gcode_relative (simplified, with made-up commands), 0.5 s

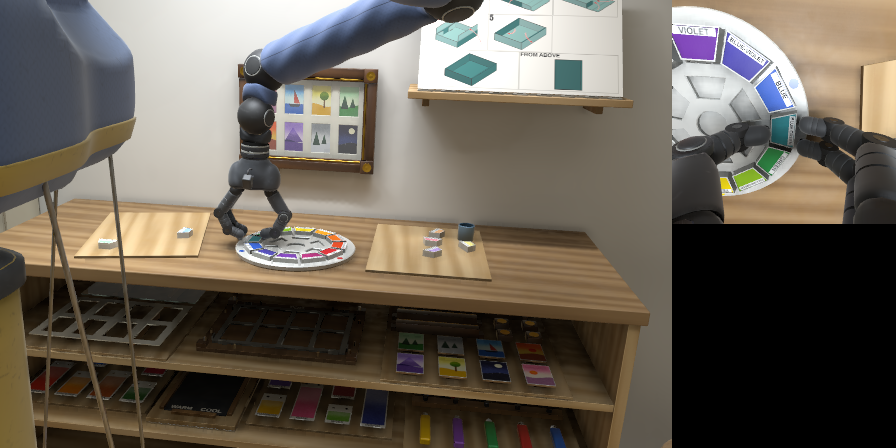R 623 -226 827, 0 3 -100, 1 100 3, 31, tips 0 -27 159, 15 26 161, -15 27 161. Base. Camera -689 -570 1263, 95 12 -29, 13 -99 3

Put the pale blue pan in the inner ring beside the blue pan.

G91 G1 X13.6 Y67.6 Z14.3 A-0.5 B-0.2 C0.0 S21.8
M100 (thumb) 0.0 2.2 -0.7
M100 (index) 0.0 -3.5 -1.4
M100 (middle) 0.0 -3.5 -1.4
